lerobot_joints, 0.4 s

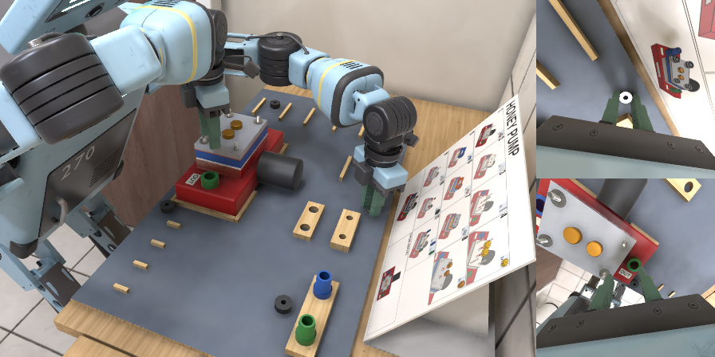R joints 150 2 -95 102 -59 80 49, 342 72 162, 0 0 -100, 74 -68 0, 42. L joints 119 15 -93 50 93 -89 -99, 663 153 24, 0 0 -100, 72 -70 0, 21. Torso joints 397. Base. Camera 714 -551 626, -29 73 -62, 92 38 1
{"right_j1.pos": 149.8, "right_j2.pos": 2.4, "right_j3.pos": -94.9, "right_j4.pos": 102.4, "right_j5.pos": -58.8, "right_j6.pos": 80.3, "right_j7.pos": 48.6, "right_grip.pos": 38, "left_j1.pos": 119.3, "left_j2.pos": 14.6, "left_j3.pos": -93.5, "left_j4.pos": 50.2, "left_j5.pos": 93.2, "left_j6.pos": -88.8, "left_j7.pos": -98.7, "left_grip.pos": 19, "t1.pos": 397.4, "forward.pos": 0.0, "left.pos": 0.0, "turn_left.pos": 0.0}

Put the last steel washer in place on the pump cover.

{"right_j1.pos": 141.8, "right_j2.pos": 11.8, "right_j3.pos": -94.6, "right_j4.pos": 101.6, "right_j5.pos": -66.5, "right_j6.pos": 86.1, "right_j7.pos": 10.0, "right_grip.pos": 38, "left_j1.pos": 124.3, "left_j2.pos": 20.8, "left_j3.pos": -93.0, "left_j4.pos": 65.8, "left_j5.pos": 95.9, "left_j6.pos": -92.0, "left_j7.pos": -89.3, "left_grip.pos": 14, "t1.pos": 397.5, "forward.pos": 0.0, "left.pos": -0.1, "turn_left.pos": 0.0}
